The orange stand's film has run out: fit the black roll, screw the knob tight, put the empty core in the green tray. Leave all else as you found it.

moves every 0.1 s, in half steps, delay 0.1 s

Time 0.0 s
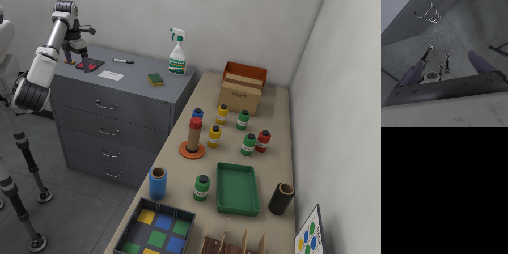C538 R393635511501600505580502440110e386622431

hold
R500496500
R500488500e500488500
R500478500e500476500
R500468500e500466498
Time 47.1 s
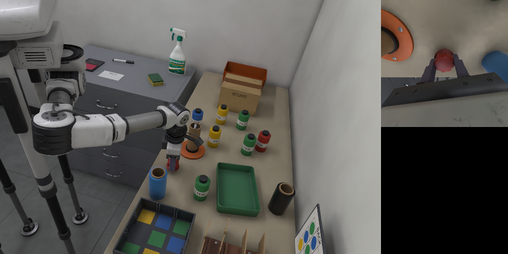C538 R503681424500600501496501400041e431606370

R500504500500500500527
hold
hold
hold
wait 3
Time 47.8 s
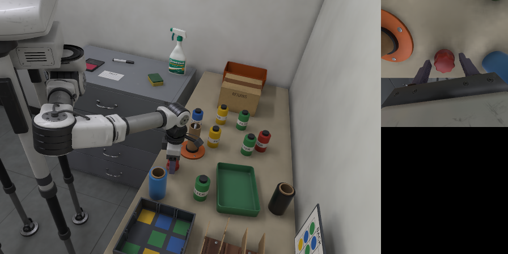C538 R503682424500600501496501400068e431606370

hold
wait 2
R500488500500500498500
R500472500499500494500
R502446500500500488500
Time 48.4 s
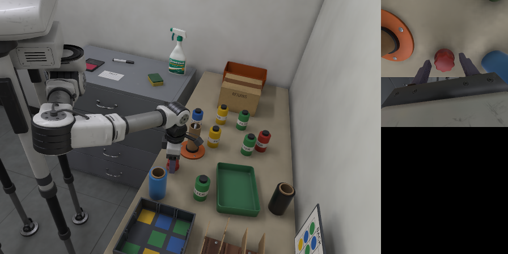C538 R503680424501600501496501400068e431606370

R504426501498500482500
R510408508499500478500
R514402518499498474500
R521412532497498468500
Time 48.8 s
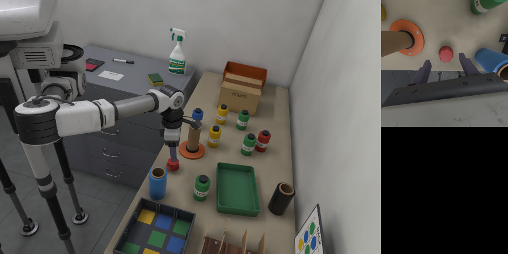C538 R504663424515599500496500400068e425599370

R529430549499500465500e497480505
R536454566499500464500e520488508
R541476577499500464500e539490512
R539492582499500467500e555492517
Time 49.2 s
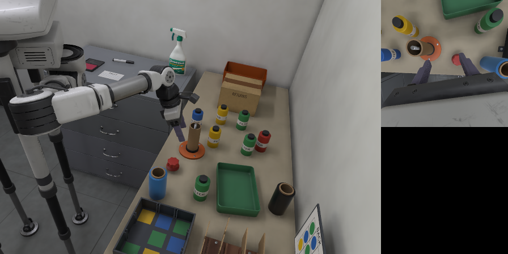C538 R510650436540592498496500400068e424593371

R537502578500498471500
R526506558500498480500
R517504535499500486500
R507502515
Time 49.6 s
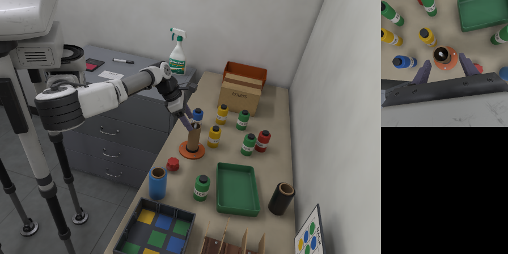C538 R517650450556583498496500400068e435592375

hold
R500500500
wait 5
R506508499500500500496
R510520498
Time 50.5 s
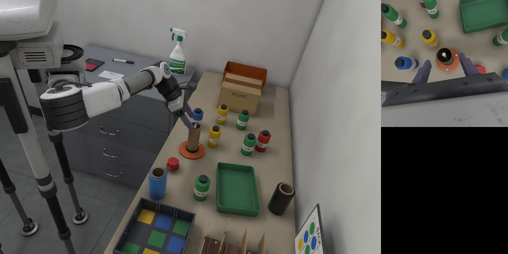C538 R518650451557582498496500400068e437592376

R518534498
R522542499
R522542499
R518534498500500500496
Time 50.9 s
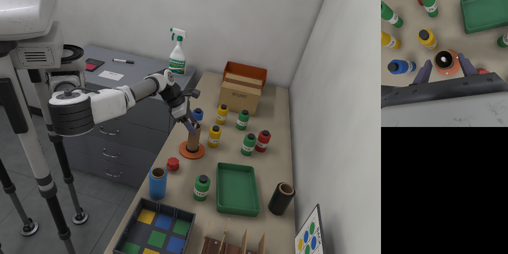C538 R522658451557582498496500400064e441596376

R514526499
R510520500500500500496
hold
R502504500500500500497
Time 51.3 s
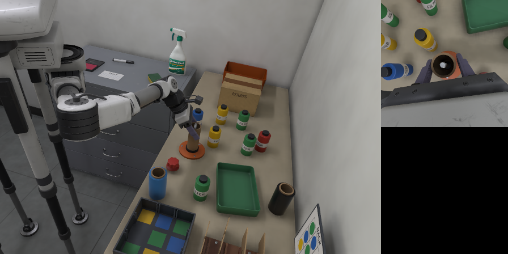C538 R525663451557582498496500400056e444599377

hold
R500500500500500500496
hold
R498500500500500500496
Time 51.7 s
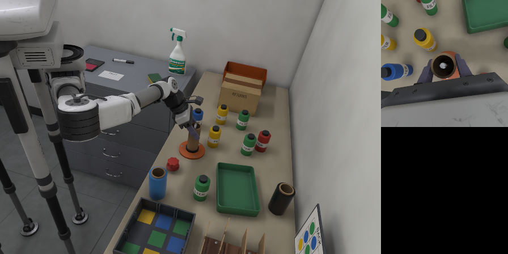C538 R525663451557582498496500400049e444600377

hold
R500500498500500500496
hold
R500500500500500500496
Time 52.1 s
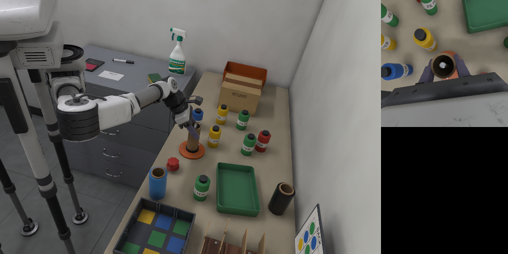C538 R524663451557582498496500400045e444600376

hold
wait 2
R500486500
R500470500
R500442500
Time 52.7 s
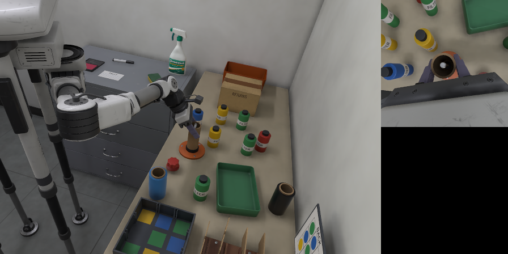C538 R524661451557582498496500400044e444599376

R500420500
R500402502
R500394502e487470505
R502392502e494486501
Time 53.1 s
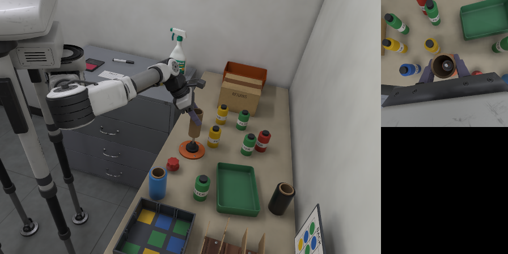C538 R524644451557582498496500400044e441592377

R502396498e495484503
R502416481500504500500
R504440458500510500500
R508472429500516498500
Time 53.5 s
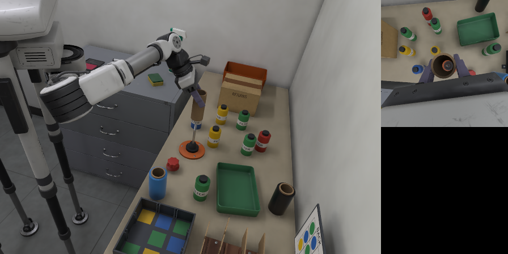C538 R525624448557582497494500400044e439587378

R511500406500522498500
R511524396500524500500
R510542400500524500500
R509566416500520500500
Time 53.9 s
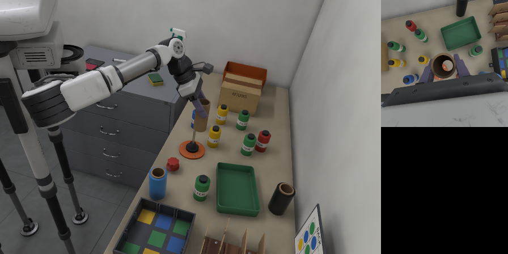C538 R527625428556582488479500402044e430589374

R505586436500514500500
R502598463500508500500
R500604482
R501602494
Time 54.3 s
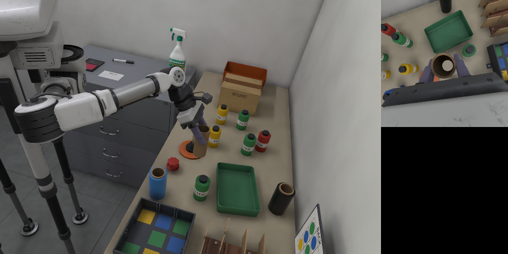C538 R528644417555582483470501405044e426597370

R500590498
R498566500
R500540500
R500518500
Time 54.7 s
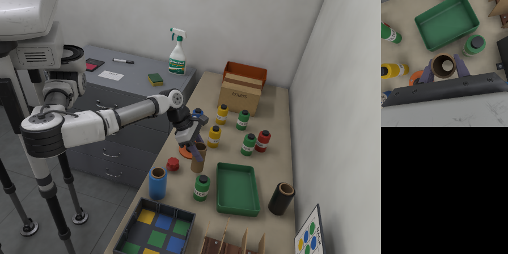C538 R528661416555582483470500405044e426607369

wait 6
R500500500
hold
hold
R500508500
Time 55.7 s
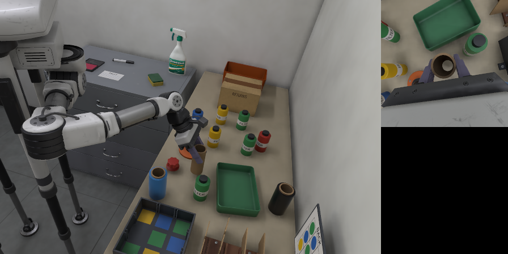C538 R528662416555582483470500405044e427608368

R500516500
R500522500
R500524500
R500522500
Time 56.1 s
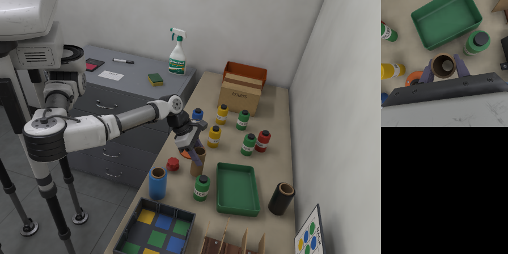C538 R528666416555582483470500405044e427610368

R500518500
R500512500
hold
hold
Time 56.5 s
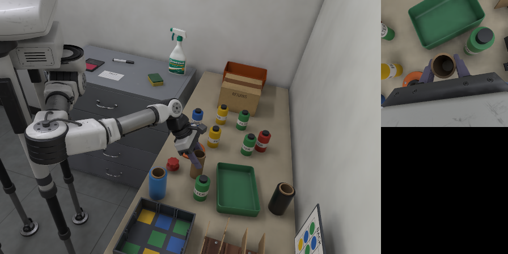C538 R528668417555582483470500405044e427612368

R500502500500500500528
hold
hold
hold
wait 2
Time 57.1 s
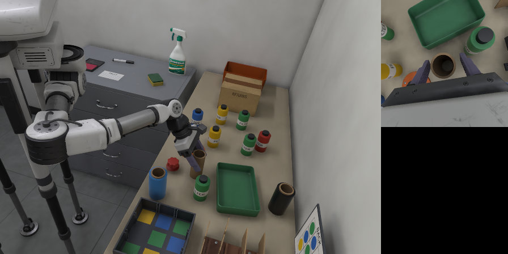C538 R528669416555582483470500405072e427612368

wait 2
R496488501
R492472502
R489446504
R489426504
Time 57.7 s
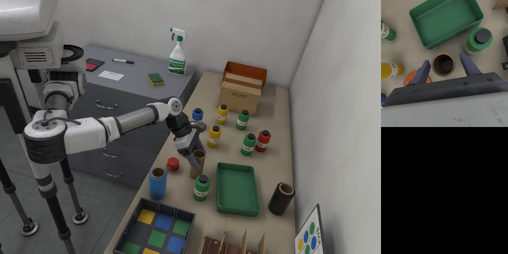C538 R527666417555582483470500405072e426611368

R505424497500502500500
R530436486500502498512
R562460473499502496500
R586482462497502496500
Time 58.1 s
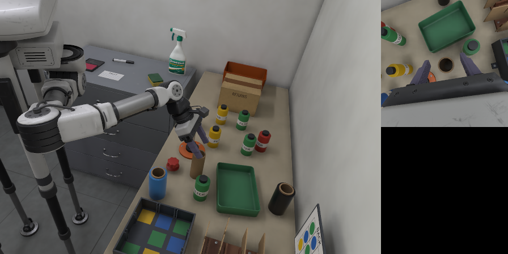C538 R529651416555582482469500405072e426603369

R597496455497502496500
R601500455499502494500
R601500455499502494500
R603500454496502493500
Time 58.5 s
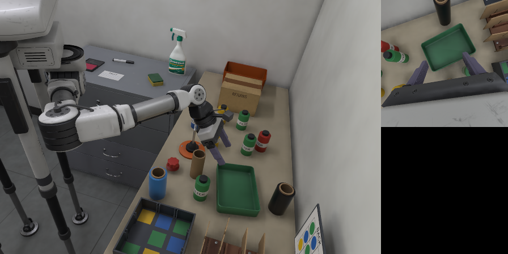C538 R548649407557580481468500405084e437604372

R603500454496502493500
R603500454
R603500454499502494500
R601502455496502493500
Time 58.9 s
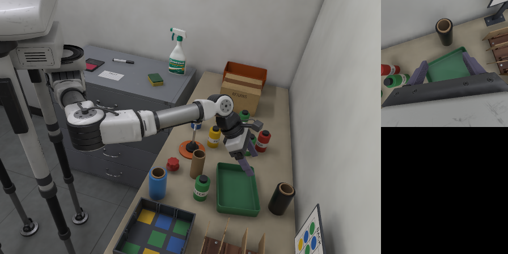C538 R570649397559578479467500406084e450607378

R593512458
R580522463
R558524474499502496500
R535518483
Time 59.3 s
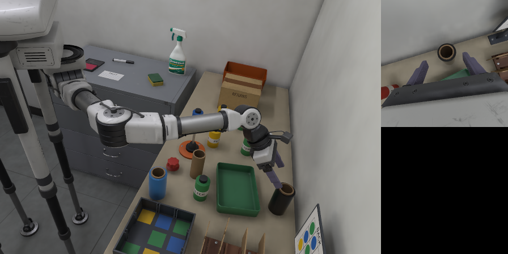C538 R589651389561576478466500406084e464612388

R517510492
hold
hold
hold
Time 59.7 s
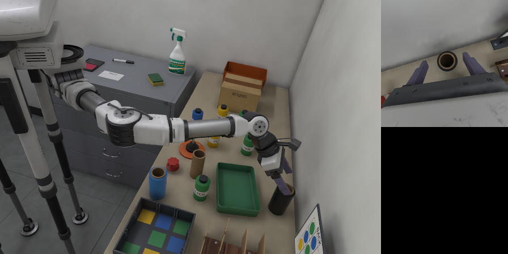C538 R594654387562575477465500406084e468614391

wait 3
R498512498
R497526496500500500494
R503544495
R511556494500500500494
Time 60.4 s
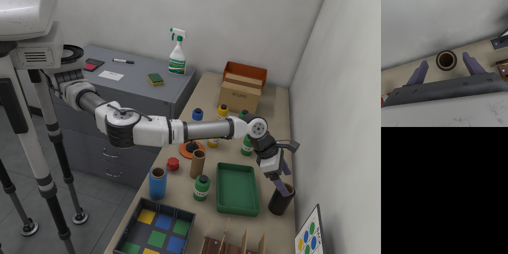C538 R593657386562575477465500406084e467615390

R515554493500500502494
R515544493
R513530493500500500494
R509524496
